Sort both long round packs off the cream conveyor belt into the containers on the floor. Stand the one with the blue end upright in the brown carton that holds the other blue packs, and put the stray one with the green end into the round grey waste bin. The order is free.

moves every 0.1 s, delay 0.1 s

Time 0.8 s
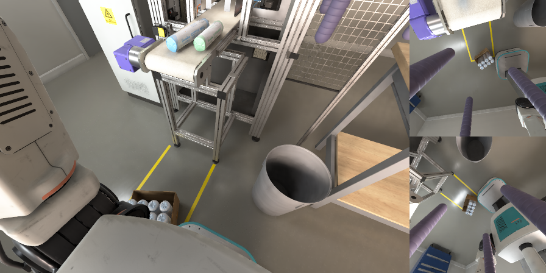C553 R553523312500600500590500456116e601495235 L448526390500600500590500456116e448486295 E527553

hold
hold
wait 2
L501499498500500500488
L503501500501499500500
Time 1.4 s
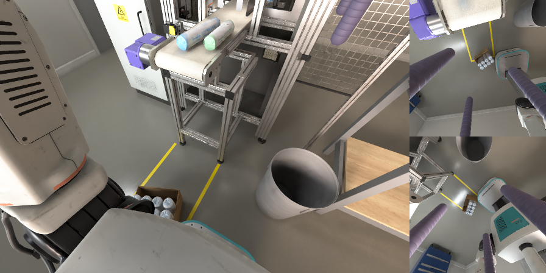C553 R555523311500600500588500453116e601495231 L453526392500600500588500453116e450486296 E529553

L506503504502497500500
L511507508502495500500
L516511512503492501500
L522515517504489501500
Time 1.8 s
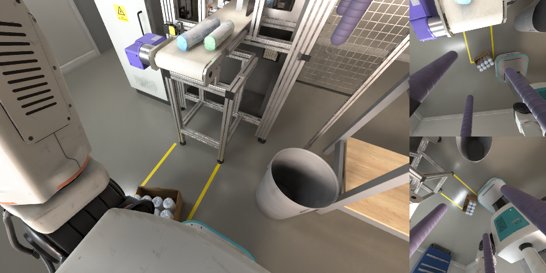C553 R555523311500600500588500453116e602495232 L457529395500600502591501458104e452486297 E529553

L527517522505488500500
L531520526506486499500
L532523528506484499500
L533524530506484498500
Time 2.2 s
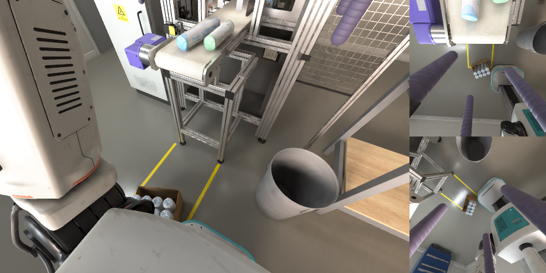C553 R555523311500600500588500453116e601495231 L469538406499600509597503477104e461489302 E529553

L533523531507484497500
L532522532507484496500
L532522532506484496500
L532523533506485495500
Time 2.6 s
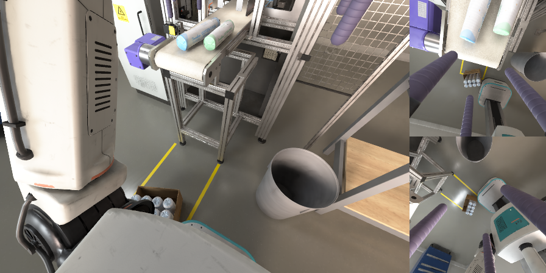C553 R555523310500600500588500453116e601495231 L483548420499599517600500502104e471495311 E529553

L532523534506485495500
L532522533506484495500
L531522532507484495500
L529520530506486495500
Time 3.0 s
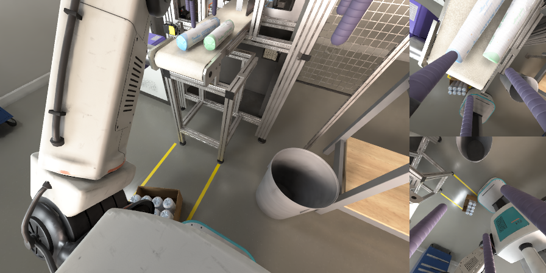C553 R555523310500600500588500453116e601495231 L497559435501597524596493526104e479506321 E529553

L526517527505488496500
L521514523505489496500
L516511518504491497500
L510507511503494498500
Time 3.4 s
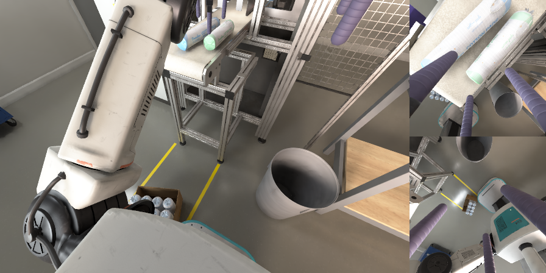C553 R555523310500600500588500453116e601494231 L507567447501595531589486543104e484518331 E529553

L507504506502497498500
L504500502502499499500
hold
hold
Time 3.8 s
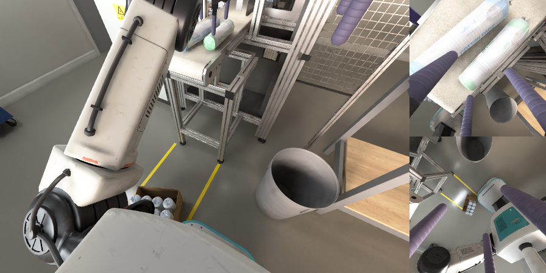C553 R555523310500600500588500453116e601494231 L510569450501594533587483546104e485523334 E529553

hold
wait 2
L499498498
L499498497
hold
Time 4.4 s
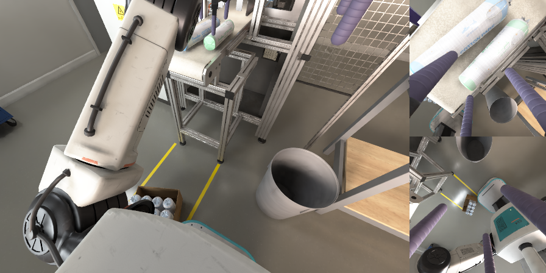C553 R555523310500600500588500453116e601494231 L509569450501594533587483546104e485523334 E529553

hold
hold
L500502499
L500506500
L500513503500499500500
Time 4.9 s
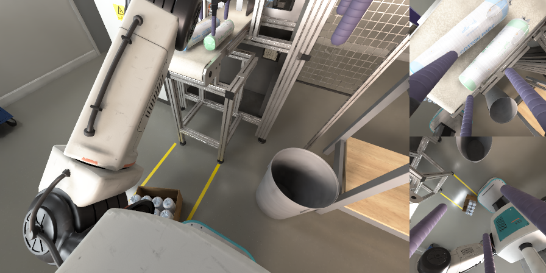C553 R555523310500600500588500453116e601494231 L509570450501594533587483546104e485523334 E529553

L500518505
L500524507500499500500
L500525507500499500500
L500524507
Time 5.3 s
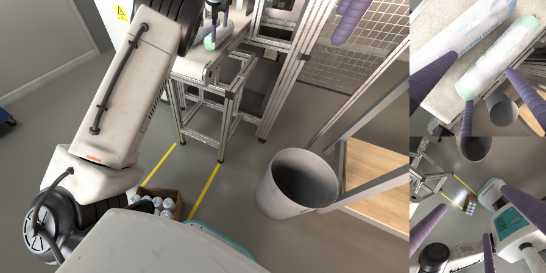C553 R555523310500600500588500453116e601494231 L510579453500595533587484547104e485527336 E529553

L500520506
L499514503500499499500
L499508501
hold
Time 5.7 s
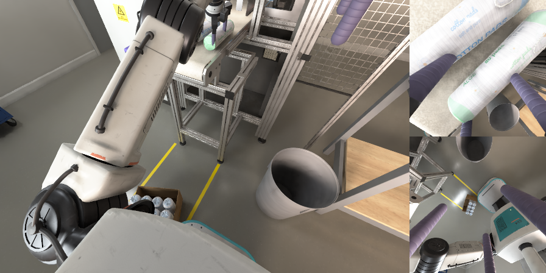C553 R555523310500600500588500453116e601494231 L509587456500595532586483548104e485532339 E529553

L500500498
L500499498
hold
R500500499500500500480 L500499498500500500460
L500499498500500500460
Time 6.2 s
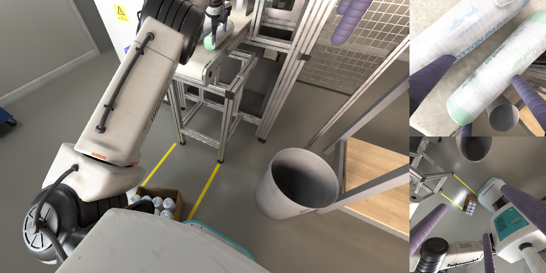C553 R555523310500600500588500453116e601494231 L510588456500595532586483548104e485533340 E529553

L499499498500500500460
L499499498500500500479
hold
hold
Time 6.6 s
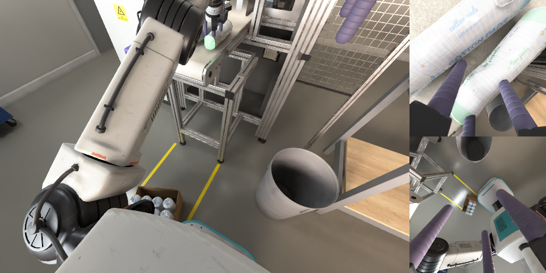C553 R555523310500600500588500453096e601495231 L510588456500595532586483548063e485533340 E529553

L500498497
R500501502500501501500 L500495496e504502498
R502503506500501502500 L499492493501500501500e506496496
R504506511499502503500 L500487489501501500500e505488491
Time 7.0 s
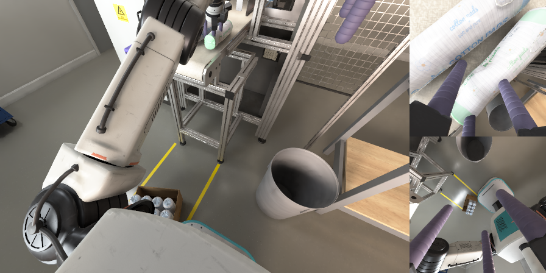C553 R555523311499600500588500452096e602495231 L510587456500595532586483548062e486533339 E529553

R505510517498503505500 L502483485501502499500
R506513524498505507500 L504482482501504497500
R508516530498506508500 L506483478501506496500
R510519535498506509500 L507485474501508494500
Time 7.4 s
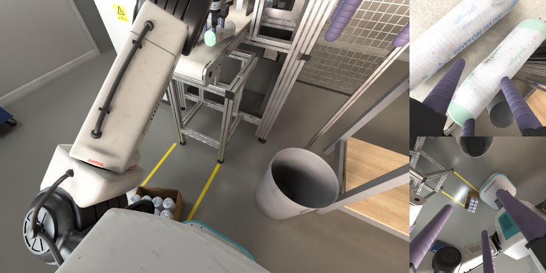C553 R557527319492600497585505448096e603498238 L511581451503594534587481545070e488523332 E529553

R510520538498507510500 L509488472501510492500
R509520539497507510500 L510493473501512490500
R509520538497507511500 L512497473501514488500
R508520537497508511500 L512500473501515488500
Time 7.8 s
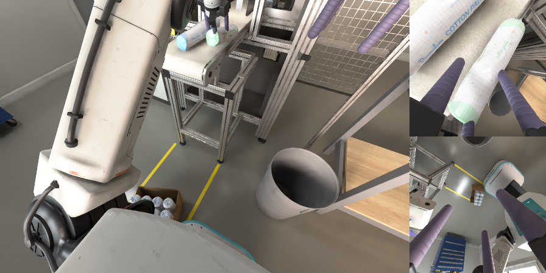C553 R561536336477597494578514439096e604507252 L515576440519592535590469531073e486508320 E529553

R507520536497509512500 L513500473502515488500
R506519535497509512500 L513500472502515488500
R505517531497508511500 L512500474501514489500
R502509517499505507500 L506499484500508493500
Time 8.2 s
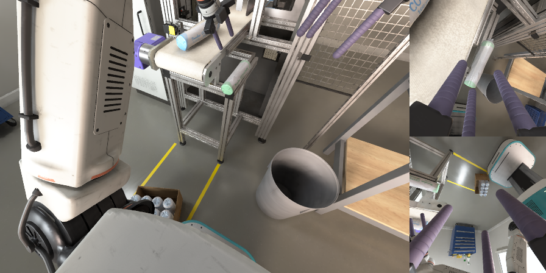C553 R564545352459591492566523429096e604518265 L520577428542585531588453510061e474498314 E529553

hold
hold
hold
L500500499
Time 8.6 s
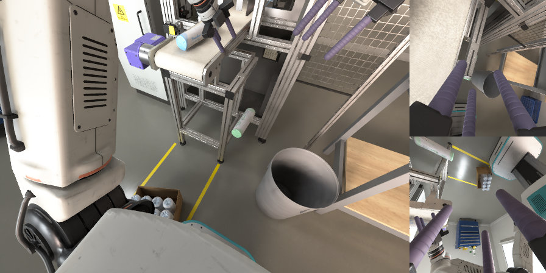C553 R565548357453588493562526426096e604521268 L522577424550582528585447503061e468497314 E529553

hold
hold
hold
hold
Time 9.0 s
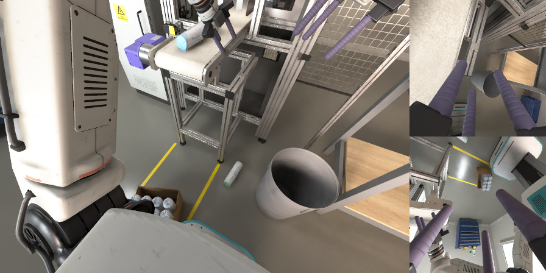C553 R565548357454588493562526426096e604521268 L522577424550582528585447504061e468497314 E529553

hold
hold
R500504498501500499488 L496498497499499500540
R501509498502500497500 L491497494498498500540
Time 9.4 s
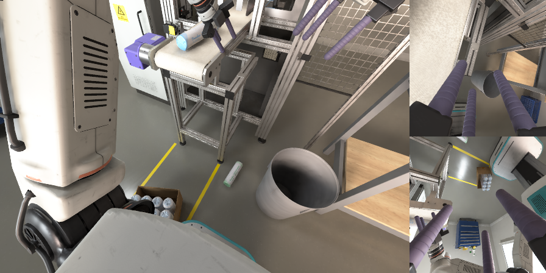C553 R565547357454588493562526426096e604521268 L522577424550582528585447504061e468497314 E529553

R502517499504500495500 L484495490496496500540
R503524499505500493500 L476493487493494500540
R504533499507500491500 L468492484490492500500
R505540499508500489500 L462491481489491501500
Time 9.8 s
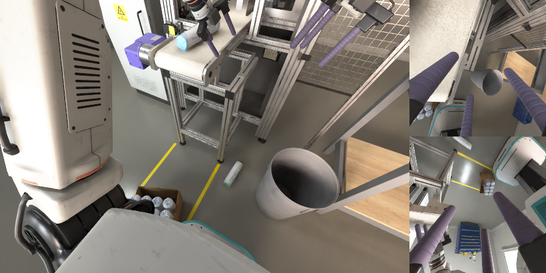C553 R566555357460592497564525427084e609522265 L515576421548584525584448512104e466494311 E529553

R506547499509500487500 L456490477487490501500
R506550500511500486500 L452488475486489501500e486493491
R506551500511500485500 L450488475485488501500e486495492
R507551499511500485500 L451488474485488501500e484496494
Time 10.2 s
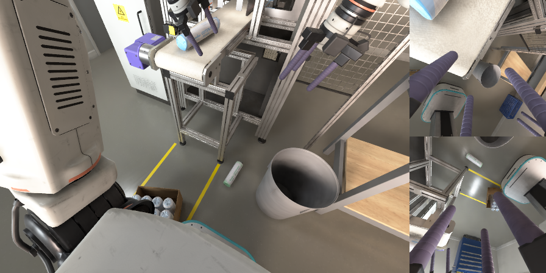C553 R568576358478597511568523431084e618526260 L497572411545588516581452535103e459490305 E529553

R507551500511500485500 L451489474485488500500e483497495
R506550500511500486500 L452488475485489501500
R506550500511501486500 L455488477486490501500
R506549500511501486500 L459489479487490501500
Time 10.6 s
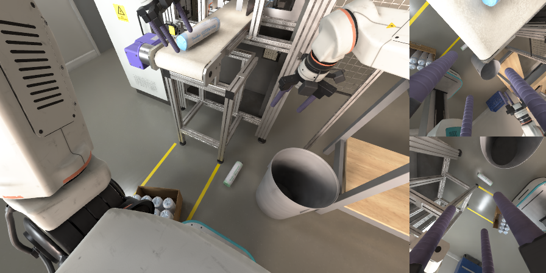C553 R571599358500596527573518434084e622530257 L475566401543590505572463558103e451488301 E529553

R503546500511502488500 L466491482489492501500
R501543501512503491500 L474493485492494501500
R499541502512505494500 L482495489494496501500e499501503
R496538502512507498500 L489496493496497500500e505501505
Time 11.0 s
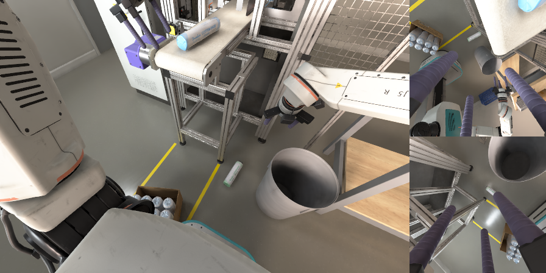C553 R573620359518589542574516435084e622533260 L460563393543590496564473572103e444487299 E529553

R493534503513508501500
R490531503514509504500 L499498498
R488529503514510506500 L500498498
R488528503514511506500e500533515
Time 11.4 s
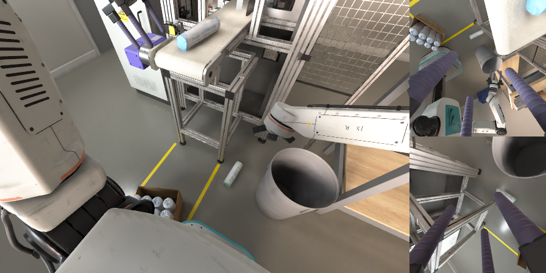C553 R569636360523580556565530430084e621541266 L457562392543590494562476575103e445487299 E529553

R488529504514511507500e497534516
R489528504514510507500e495532515
R489527504514510506500e492533516
R488528503514510506500
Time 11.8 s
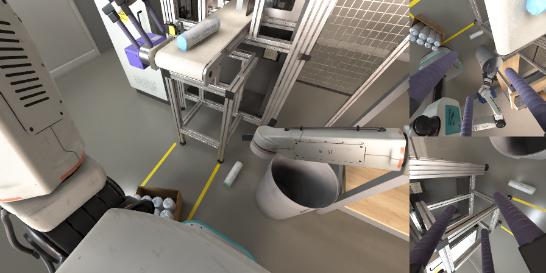C553 R564649362525570567550550429084e619555273 L457562391543590494562476575103e445487299 E529553

R488529503514510507500
R489528503514510507500
R489528503514510506500
R489528503514511506500
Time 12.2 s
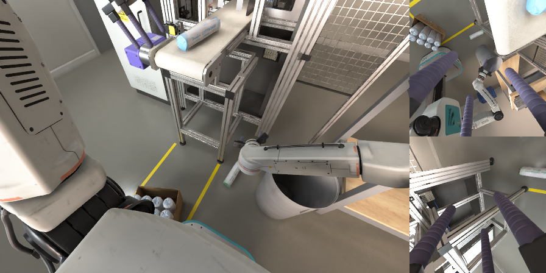C553 R559662364529558576533568435084e613570280 L457562391543590494562476575103e445487299 E529553

R489527503514511506500
R490527502514510506500e475541510
R489528502514510506500
R489528502514510507500
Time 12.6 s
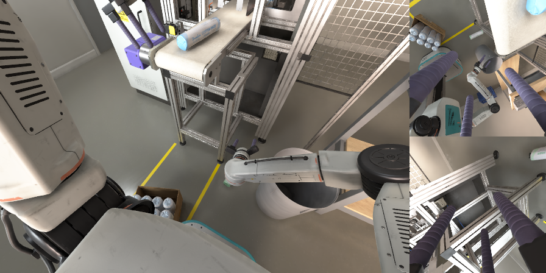C553 R554674366537545581515583447084e603586286 L457562391543590494562476575103e445487299 E529553

R489527502514510507500
R490528501514510506500
R491526501513509505500
R492523501511508505500
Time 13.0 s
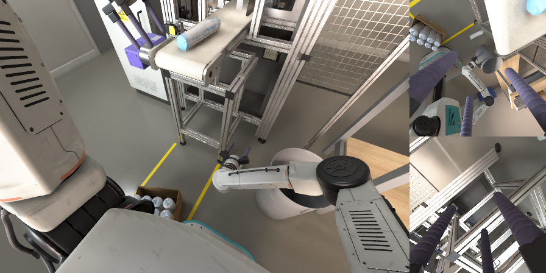C553 R549687367546532583499594465084e589603288 L457562391543590494562476575103e445487299 E529553

R493518500509507505500
R494514500507505504500
R496510500505504502500
R498506499503502501500
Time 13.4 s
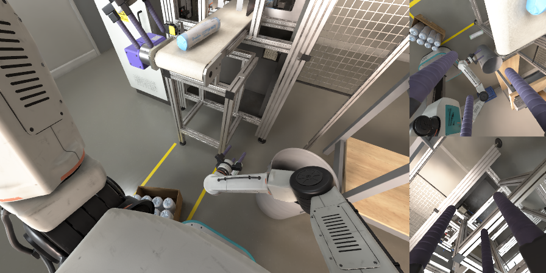C553 R546696368553523581489597479084e578614287 L458562391543590494562476575103e446487299 E529553

R499502499501501501500
R500500499
hold
hold
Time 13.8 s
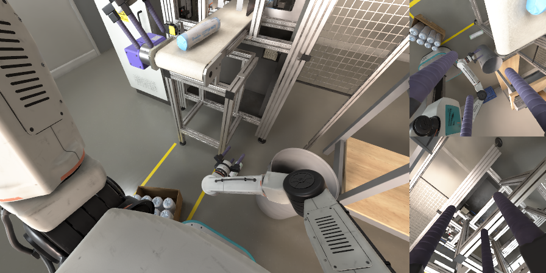C553 R545698368555522581487598482084e575617286 L458562391543590494562476575103e446487299 E529553

hold
hold
R501498499
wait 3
L501499499
R500502499e501506499 L501502499e501505504
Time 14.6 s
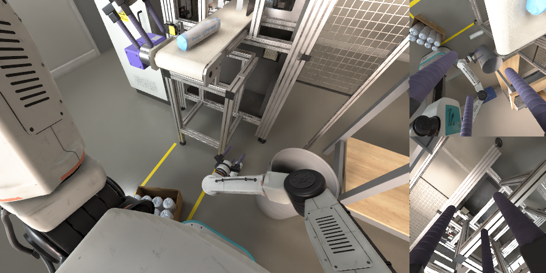C553 R545698368555522581487598482084e575616286 L458562391543590494562476575103e446487299 E529553

R500506499e501510499 L501506498e501509504
R500509499e500512499 L501509498e500512503
R500511500e500514500 L500511499e500515503
R500515499e500518500 L500515499e500518504
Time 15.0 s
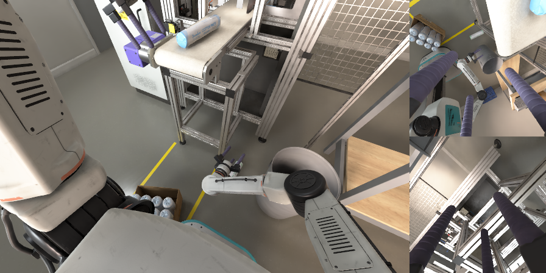C553 R545698368555522581487597482084e575616286 L458562391543590494562476575103e446486299 E529553

R500519499e500521499 L501519498e500521504
R501521500e499523499 L501521498e500522504
R501524500e498525498 L500523498e500523504
R500524499e498525498 L500524499e500523504
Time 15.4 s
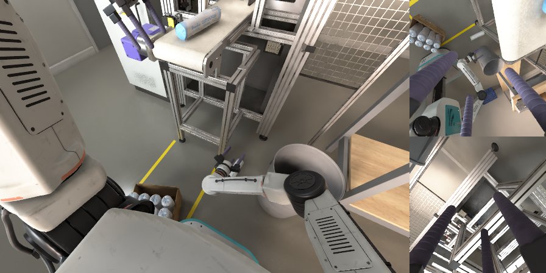C553 R545699368555522581487598482084e575616286 L458563392543590494562476575103e446486299 E529553

R500522499e499523499 L500522499e500523504
R500519499e500521500 L500519498e500522503
R500518499e500521500 L500518498e500522503
R500519499e500522499 L501519498e500522503
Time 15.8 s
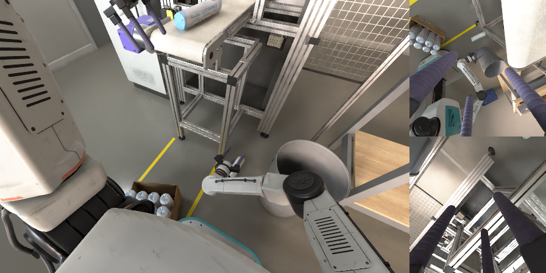C553 R545699368555522581487598482084e575617285 L458564391543590494562476575103e446486299 E529553

R500520500e499522499 L501519499e500522504
R500520500e499522499 L500520499e500522504
R500519499e500521500 L500519499e500522504
R500520499e500521500 L500519498e500522503
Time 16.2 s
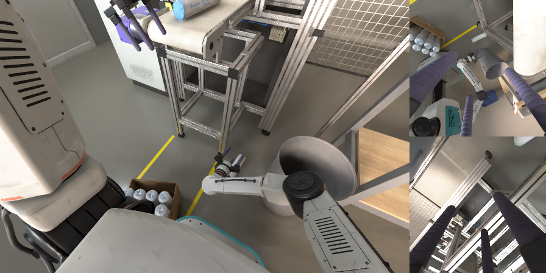C553 R545700368555522581487598482084e575617285 L458564392543590494562476575103e446486300 E529553

R500519499e500521500 L501518498e500522503
R500520499e500522499 L501520499e500522504
R501519500e500522499 L500519499e500522504
R501519500e500521500 L500519499e500522503
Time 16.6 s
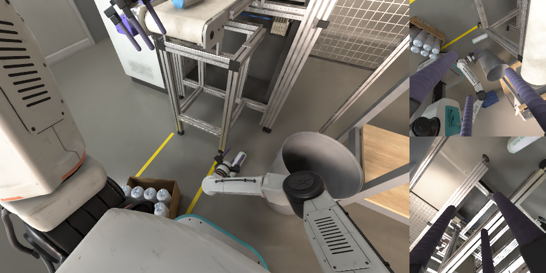C553 R545700368555522581487598482084e575617286 L458564392543590494562476575103e446486300 E529553

R500520499e499521500 L500519499e500522503
R499520499e499522499 L500519498e500522503
R500518500e500521499 L500519498e500522503
R500519500e500521499 L501520499e500522503
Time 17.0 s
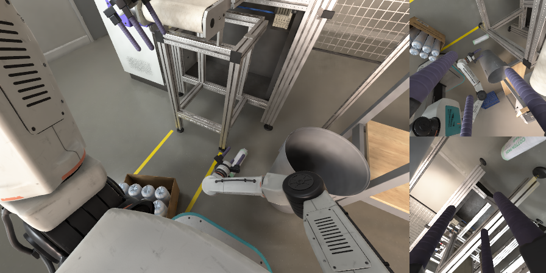C553 R545700368555522581487598482084e575617285 L458564392543590494562476575103e446486300 E529553

R500519499e500521499 L501519499e500522503
R500520499e500522499 L500520499e500522503
R501519500e500521500 L500518499e500522503
R500520500e500521500 L500519499e500522503
